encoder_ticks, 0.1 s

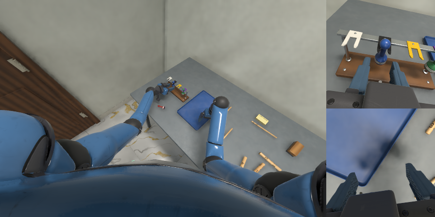R joints 5 9 105 0 -114 -5, 476 -251 848, 0 0 -100, 0 -100 0, 94. L joints -5 29 53 59 -38 -70, 749 34 855, 69 -59 -42, -65 -76 0, 40. Torso joints 665. Camera 98 9 1575, 51 7 -86, 14 -99 0
2106,2148,3245,2048,750,1991,94,1986,2379,2649,2724,1620,1255,40,665

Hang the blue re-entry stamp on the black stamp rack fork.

2106,2148,3245,2048,750,1990,94,2003,2325,2753,2685,1581,1303,40,665
